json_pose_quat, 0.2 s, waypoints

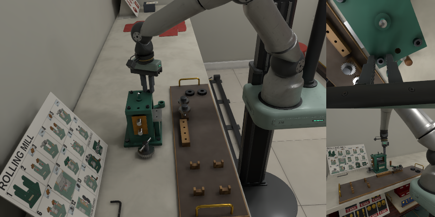R 39 -520 183, 0 0 -100, -41 -91 -1, 19. Base. Camera 973 -439 718, -83 -3 -56, 1 100 -7
{"arm": {"position": [0.039, -0.520, 0.183], "rotation": [0.003, -0.977, 0.212, -0.002], "gripper": 0.019}, "base": [0.000, 0.000, 0.000]}

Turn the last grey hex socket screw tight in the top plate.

{"arm": {"rotation": [0.003, -1.000, -0.024, -0.001]}}
